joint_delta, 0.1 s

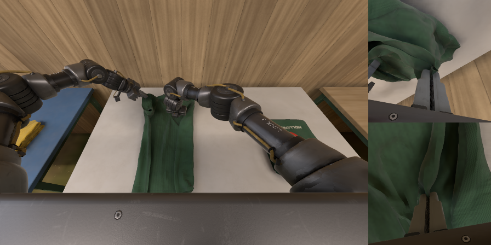R joints 75 -14 -98 44 -69 -26 158, 624 37 30, 34 -7 -94, -21 -98 0, 3. L joints 84 41 -98 80 -42 4 60, 682 237 144, 38 -45 -80, 89 40 20, 3. Torso joints 775. Base. Head 0 55. Camera 122 0 660, 57 0 -82, 0 -100 0

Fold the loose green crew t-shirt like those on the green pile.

R519514499552508491475497 L500500500500500500500497 B500500500
